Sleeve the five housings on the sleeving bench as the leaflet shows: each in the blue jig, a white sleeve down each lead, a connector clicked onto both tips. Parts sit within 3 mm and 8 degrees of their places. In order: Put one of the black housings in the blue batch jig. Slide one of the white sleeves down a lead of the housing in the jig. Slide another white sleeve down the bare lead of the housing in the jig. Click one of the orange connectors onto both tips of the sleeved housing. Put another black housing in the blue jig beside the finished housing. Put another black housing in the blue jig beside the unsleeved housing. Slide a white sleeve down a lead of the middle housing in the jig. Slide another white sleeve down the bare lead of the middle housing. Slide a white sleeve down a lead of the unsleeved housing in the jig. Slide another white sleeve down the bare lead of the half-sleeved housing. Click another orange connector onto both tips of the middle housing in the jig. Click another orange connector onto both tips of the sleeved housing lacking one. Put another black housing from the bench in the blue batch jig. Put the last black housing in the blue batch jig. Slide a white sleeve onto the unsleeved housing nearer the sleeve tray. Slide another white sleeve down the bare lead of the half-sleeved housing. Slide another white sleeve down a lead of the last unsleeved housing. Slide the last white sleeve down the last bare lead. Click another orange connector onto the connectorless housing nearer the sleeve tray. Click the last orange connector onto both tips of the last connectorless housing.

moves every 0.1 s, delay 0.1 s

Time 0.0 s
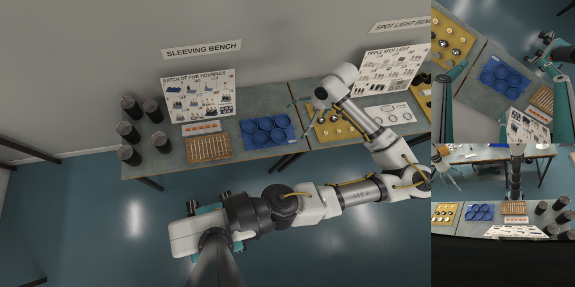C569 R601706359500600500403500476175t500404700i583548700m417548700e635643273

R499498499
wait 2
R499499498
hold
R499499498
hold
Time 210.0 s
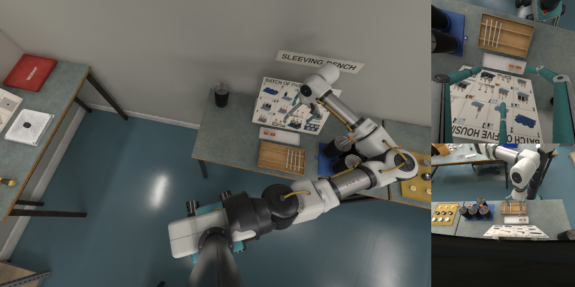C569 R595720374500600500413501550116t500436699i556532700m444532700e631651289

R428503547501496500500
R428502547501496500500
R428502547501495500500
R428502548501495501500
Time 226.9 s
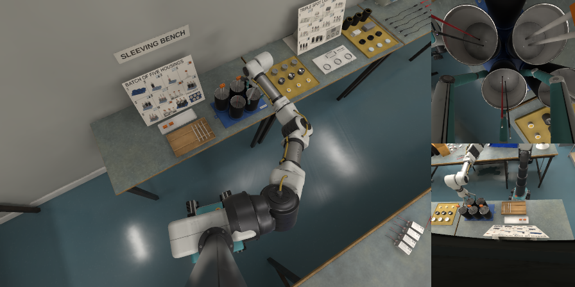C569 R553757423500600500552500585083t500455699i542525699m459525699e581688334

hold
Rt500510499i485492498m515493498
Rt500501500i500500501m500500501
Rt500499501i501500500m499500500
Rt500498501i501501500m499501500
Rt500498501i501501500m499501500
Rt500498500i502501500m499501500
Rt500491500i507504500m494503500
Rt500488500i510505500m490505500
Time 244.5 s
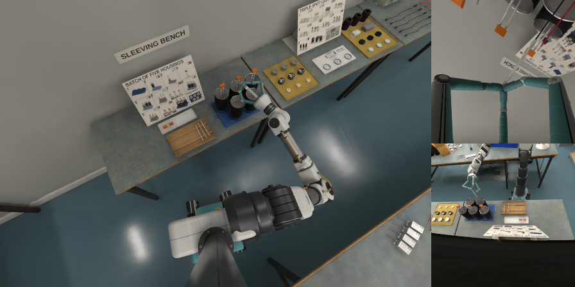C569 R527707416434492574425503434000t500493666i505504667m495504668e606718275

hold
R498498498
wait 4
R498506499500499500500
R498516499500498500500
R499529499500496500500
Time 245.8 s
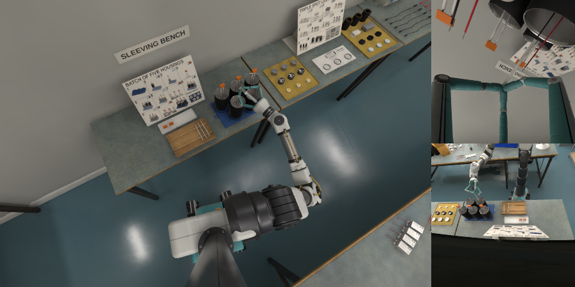C569 R526719416430492571428503430000t500493666i505504667m495504668e596727274

R499524498t500502499i497497498m503497497e483511499
R499512498t500501500i499499499m501499499
R500505499t500499500i501500500m499500500
Rt500499500i501501500m499501500
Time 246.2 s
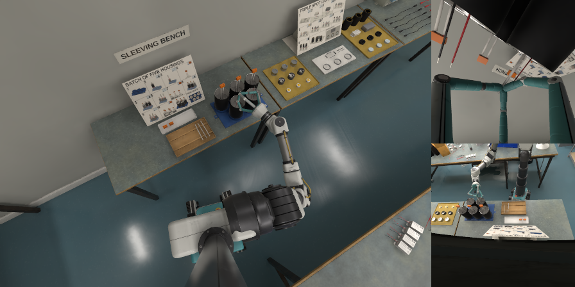C569 R526729416430491571429503430001t500493666i505504667m495504668e589732272

Rt500498500i502501500m498501500
Rt500498500i502501500m498501500
Rt500496500i504502500m497502500
Rt500496500
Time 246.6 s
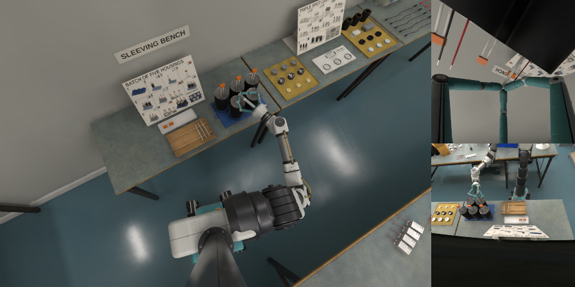C569 R526730416430492571429503430005t500490666i507505667m493505668e589732273

Rt500498500m497502500
Rt500501500
hold
Ri501500500
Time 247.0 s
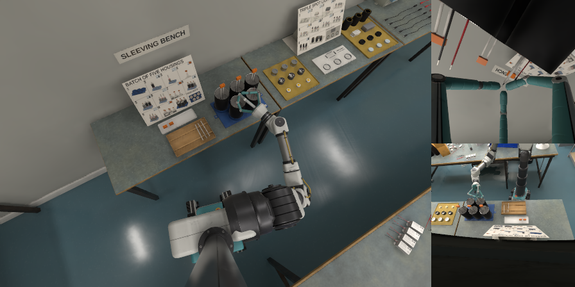C569 R526730416430492571429503430012t500487666i510507667m489507668e589732273

hold
hold
hold
hold
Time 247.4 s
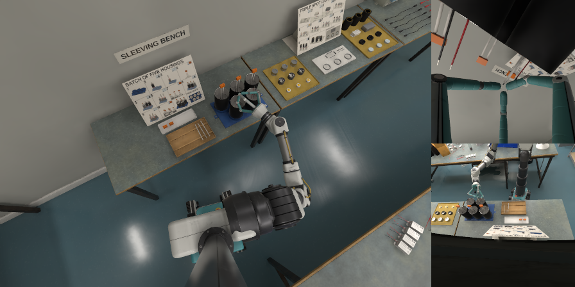C569 R526730416430492571429503430012t500488666i510507667m489508668e589732273

R500499500
hold
hold
R500498499
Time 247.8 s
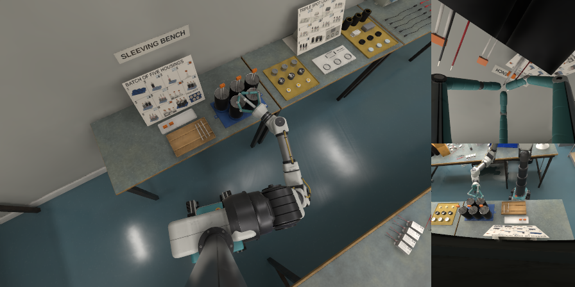C569 R527730416430492571429503430012t500488666i510507667m489508668e589732273

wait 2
R501498497t500499500m500499499
R502496494t500499501
R503491485i501500500
R503485476t500498500i502501500m498501500
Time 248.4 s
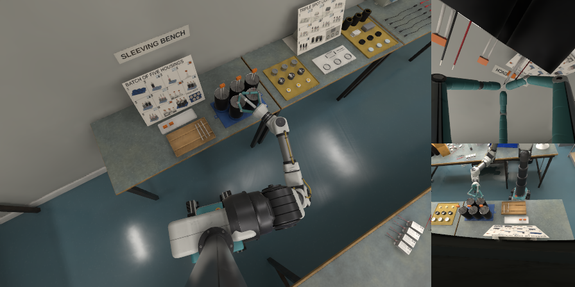C569 R527730415430492571429503430013t500487667i511507667m489507667e589732272

R500480466t500498500
R497479460e521490467
R495482463
R495487470
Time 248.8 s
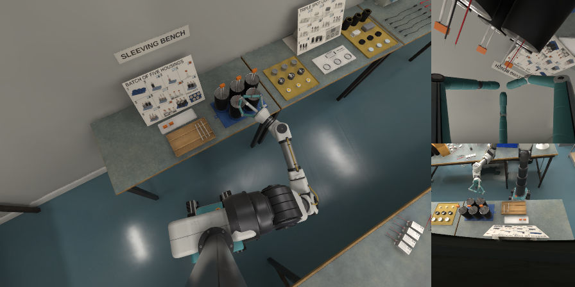C569 R528724404430492571429503430017t500485667i512508667m487508667e594730264

R496492481
hold
hold
hold
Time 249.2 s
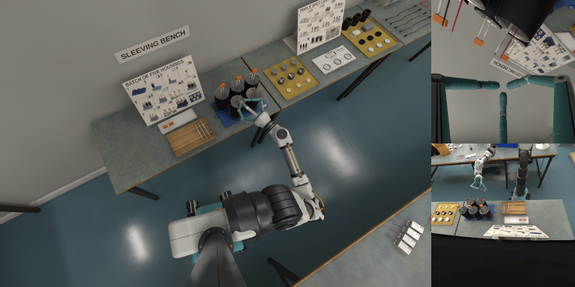C569 R527722399430492571429503430017t500485667i512508667m487508667e598728257

hold
B500501501
B500504511
B499510528
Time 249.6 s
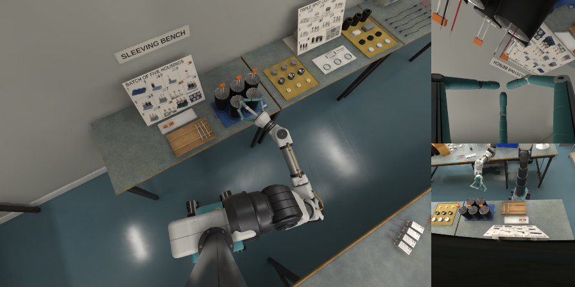C569 R527722399430492571429503430017t500485667i512508667m487508667e598728257

B498517545
R495498499 B498521555
B498521556
B499518548
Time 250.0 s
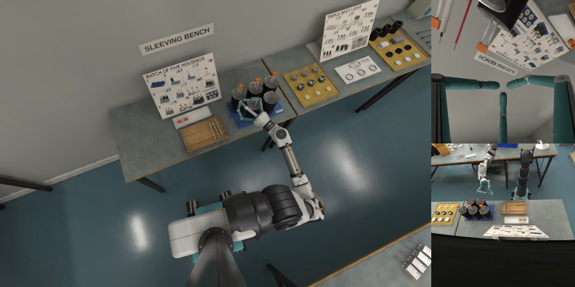C569 R525722398430491570429503429017t500485667i512508667m487508667e598728255

B499511532
B500504514
hold
hold
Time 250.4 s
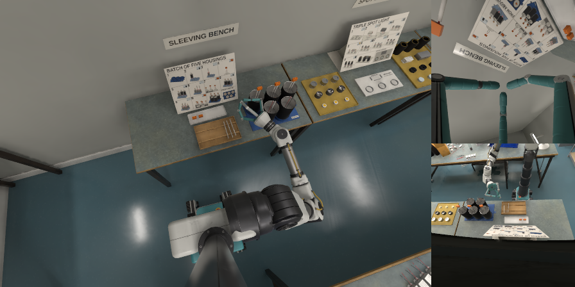C569 R528722399430492571429504430017t500485667i512508667m487508667e600728258

hold
hold
hold
hold
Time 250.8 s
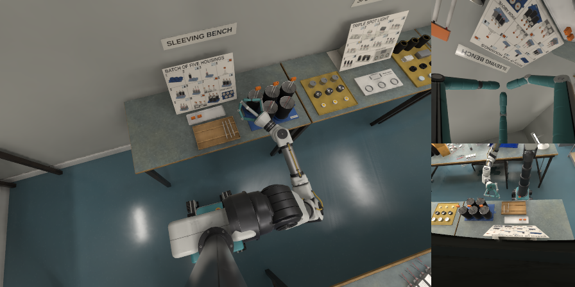C569 R527722399430492571429503430017t500485667i512508667m487508667e597728257

hold
hold
hold
R497505498499501499500
R494512497497501497500
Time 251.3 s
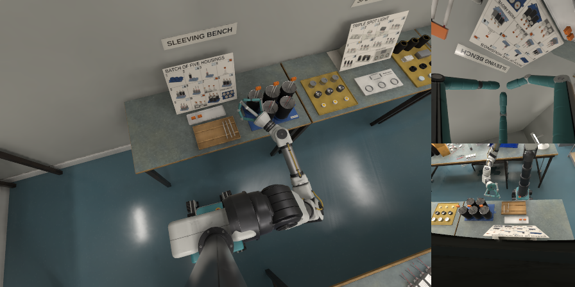C569 R527722399430492571429503430017t500485667i512508667m487508667e598728257

R490521496495502495500
R489526496493504493500
R488529495492504492500e525479506
R487528494491504492500e504497498
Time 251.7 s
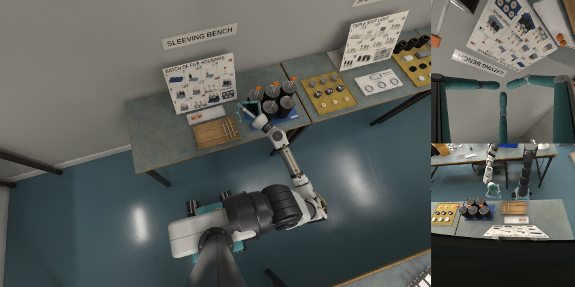C569 R524729398431498572428503431017t500485667i512508667m487508667e602725258

R486525494490504491500e473522488
R486524495489506491500e451537482
R487524496488507490500e447536485
R487526496485508488500e447531491
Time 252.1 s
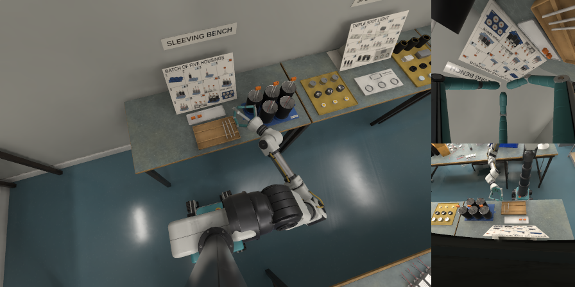C569 R520739397435514574425503434017t500485667i512508667m487508667e596729255

R484531496479509484500e438531502
R482536497471512479500
R481537498466514477500
R482533499463516477500e440515555
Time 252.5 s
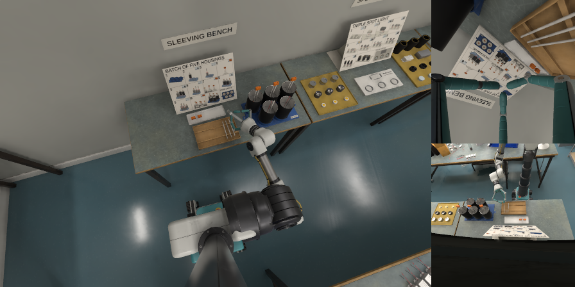C569 R516752396446540574420501440017t500485667i513508667m487508667e576740255

R484530500462516478500e446505570
R485527501460516479500e448496580
R485525502459515480500e449487585
R486525503459514482500
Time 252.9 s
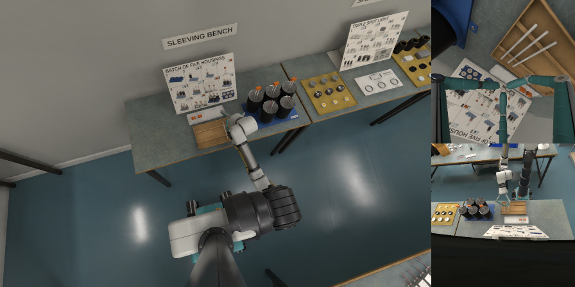C569 R512766395473579554410499456017t500485667i513508667m487508667e557743275

R487526503462513485500
R489527502466512488500
R491527500474509491500
R494525500482506494500
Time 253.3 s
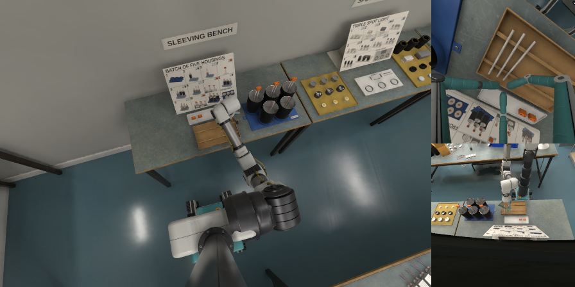C569 R510777393495599516404499471017t500485667i513508667m487508667e542736300

R497521499490503497500
R499514499
R500508499
hold
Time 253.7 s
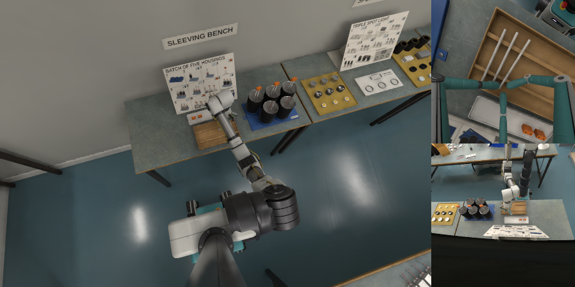C569 R509785392500600499403500476017t500485667i513508667m487508667e537732307

hold
hold
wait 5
R499501499
R499505499
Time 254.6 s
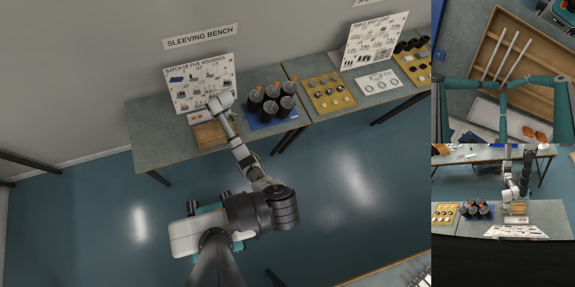C569 R509786392500600500403500476017t500485667i513508667m487508667e537732307

R499508498
R499508498
R499505499
hold
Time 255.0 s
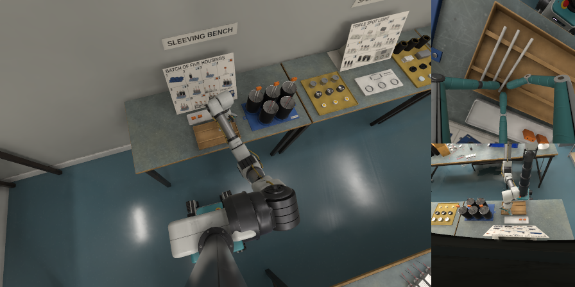C569 R509788392500600500403500476017t500485667i513508667m487508667e537732307

hold
Rt500502500i498498500m502498500
Rt500504500i496497500m504497500
Rt500504500
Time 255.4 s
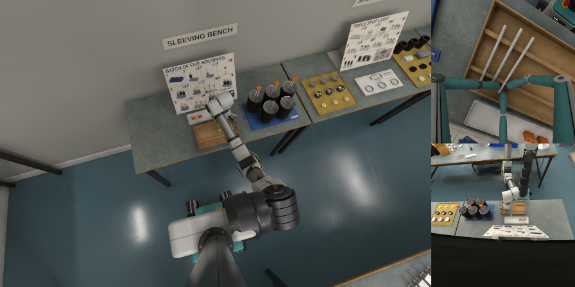C569 R509789392500600500403500476016t500486667i512507667m488507667e537732307

Rt500504500i496498500m504498500
Rt500504500i496498500m504498500
Rt500504500m504498500
Rt500499500i496497500m504497500
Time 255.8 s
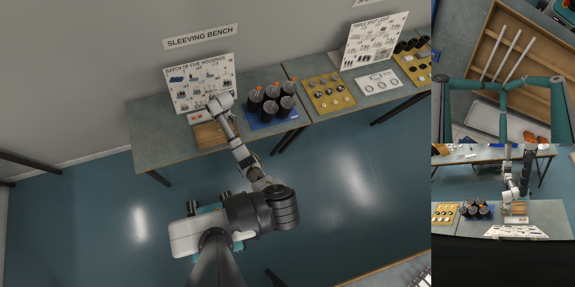C569 R509789392500600500403500476005t500491667i507505667m492505668e537732307

Ri496497500m505497499
Rt500501500i500499500m501499499
Rt500505498i498498498m503498497
Rt500506497i497498497m504497496
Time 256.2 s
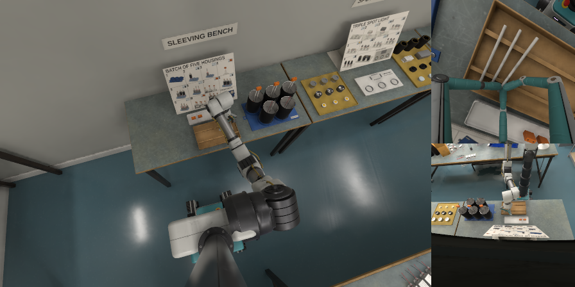C569 R509789392500600500403500476002t500490668i505503668m495503668e537732307

Ri496497497
hold
Rt500503499
hold
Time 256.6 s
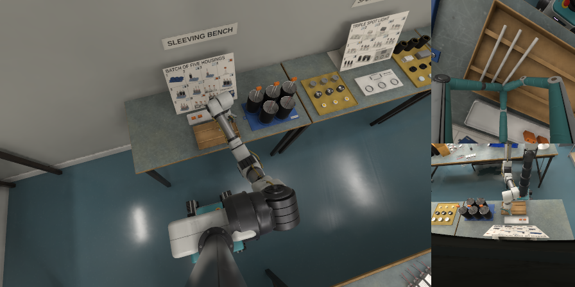C569 R509789392500600500403500476000t500493666i505504667m495503668e537732307

hold
R499496499
R500492499
R505487500503501501500
R514484501506501501500
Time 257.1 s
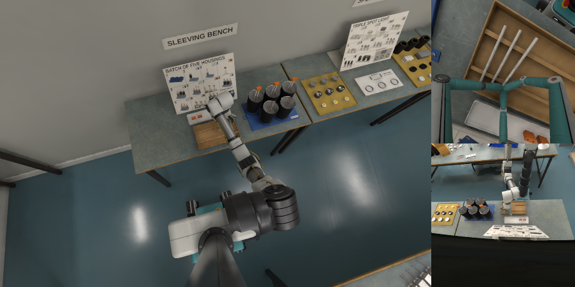C569 R509789392500600500403500476000t500493666i505504667m495503668e537732307

R528482502512502503500
R541479504518502504500e533516470
R550472504524502506500e541519458
R555463505529503506500
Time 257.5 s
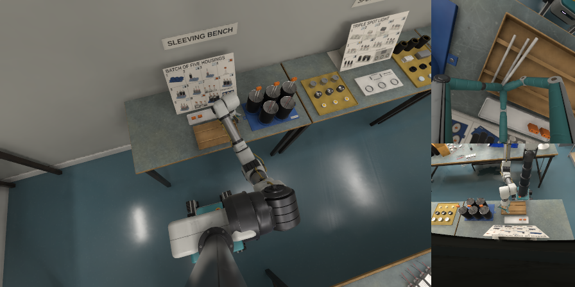C569 R517783394497599511402500478000t500493666i505504667m495503668e544735301

R553451504531503506500
R548441503532503506500
R544434502533503506500e531509452
R542431502533504506500e525507452
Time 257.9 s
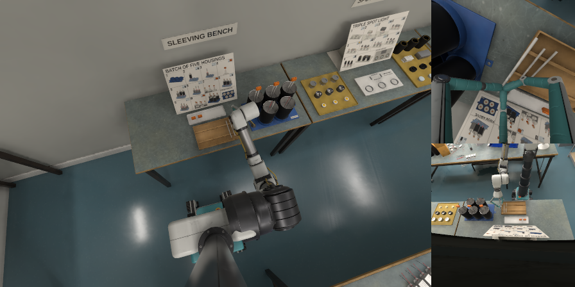C569 R534768398491589544402500481000t500493666i505504667m495503668e558741285

R542431503534504505500e520505454
R541431503534504505500t500502500e517503456
R541433504534504504500e512502458
R541433504534504504500e508501462
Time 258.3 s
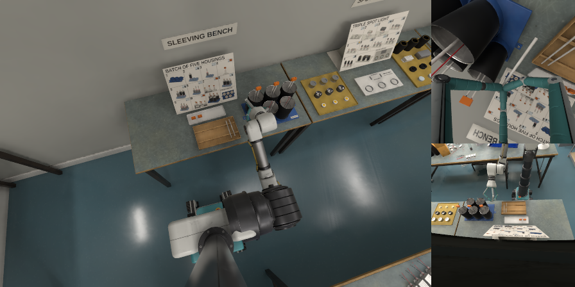C569 R548744402489565575401500485000t500492666i505504667m495503668e565743269

R541434505534504504500e505500468
R540435505534503504500e502500474
R539438506532503503500
R536445506530503503500
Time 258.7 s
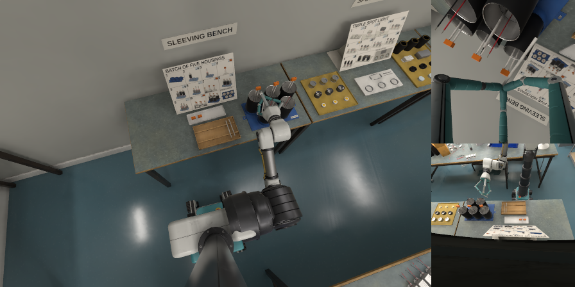C569 R562719405490532594401500489001t500492667i505504667m495503668e567743259

R530458505525503502500
R522472503519503502500
R512486501512502501500
R505496500
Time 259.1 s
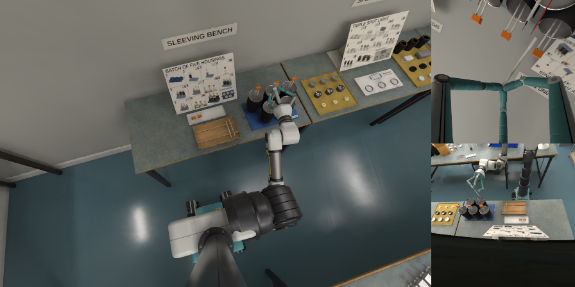C569 R573702408492502600400500492001t500492667i505504667m495503668e568743255

hold
hold
R499499499501500500500
hold
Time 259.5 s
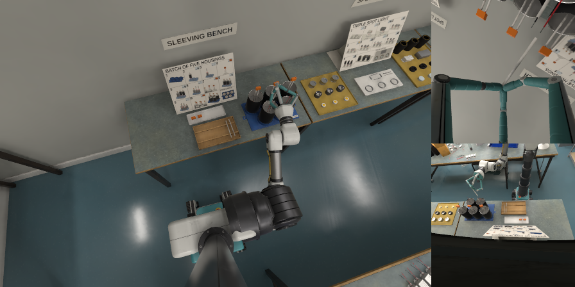C569 R574701408493497600400500493001t500492667i505504667m495503668e567743254

hold
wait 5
R499499498
R499500498
R499503498
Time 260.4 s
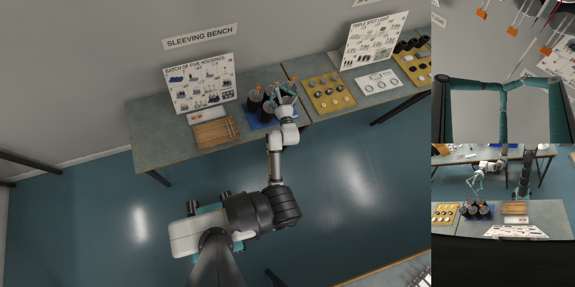C569 R574701408493496600400500493001t500492667i505504667m495503668e567743254

R499506499
R499508499
R499509499
R499509498
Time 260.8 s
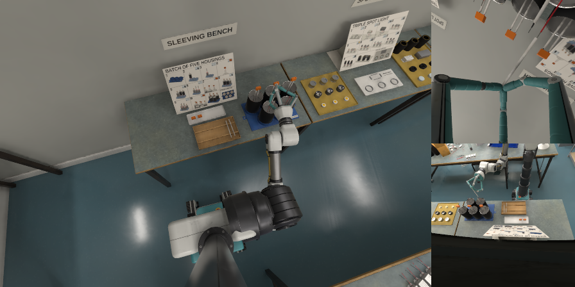C569 R574703408493496600400500493001t500492667i505504667m495503668e567743253

R499508498
hold
R499502499
hold
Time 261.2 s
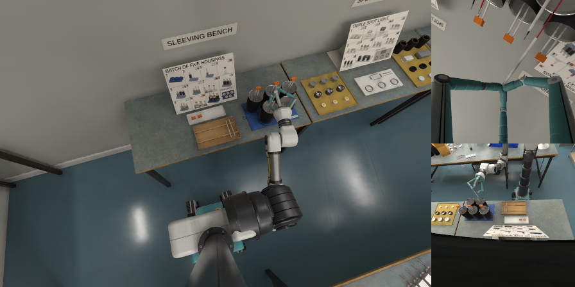C569 R574706408493496600400500493001t500492667i505504667m495503668e567743252

hold
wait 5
R499507498
R498517498
R498531497
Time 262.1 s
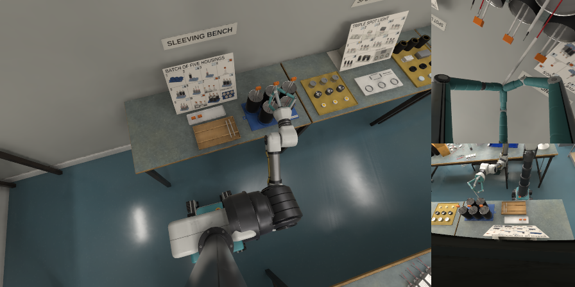C569 R574707408493496600400500493001t500492667i505504667m495503668e567743252

R498540497
R498546497
R499547498t500504498
R499538498
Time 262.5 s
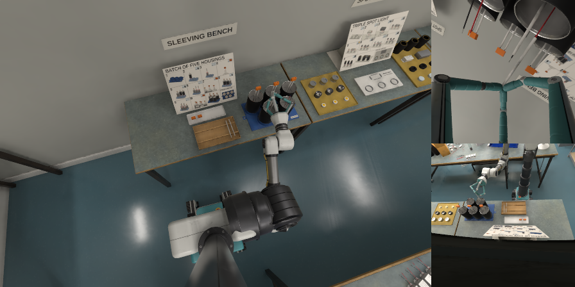C569 R574719408493496600400500493001t500492667i505504667m495504668e566743247

R499526499m504497497
R499513499t500501499i499498498m502498497
R499505499t500497501i503501500m497501499
Rt500494502i506502501m494503500
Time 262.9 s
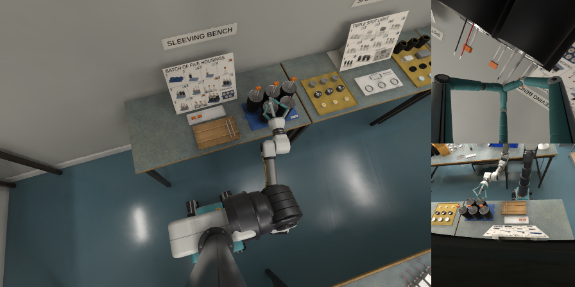C569 R574730408493496600400500493000t500493666i505504667m495504668e565743245

Ri506503501m494503501
Ri504502500m496502500
Rt500499500
hold
